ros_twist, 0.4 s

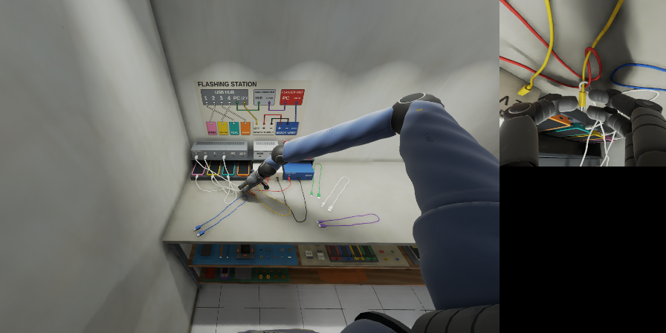R 820 -102 31, 42 35 -84, -65 76 0, 14, tips 0 -19 158, 15 18 160, -15 18 160. Base. Camera 141 -19 760, 75 -11 -65, -15 -99 0

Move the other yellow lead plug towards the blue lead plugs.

twist: {linear: {x: 0.000, y: 0.000, z: 0.000}, angular: {x: 0.00, y: 0.00, z: 0.00}}
gripper: {position: 0.002}
thumb: {thumb_x: 0.000, thumb_y: 0.007, thumb_z: 0.000}
index: {index_x: 0.000, index_y: -0.014, index_z: 0.000}
middle: {middle_x: 0.000, middle_y: -0.014, middle_z: 0.000}
cmd_vel: {linear: {x: 0.000, y: 0.000}, angular: {z: 0.000}}
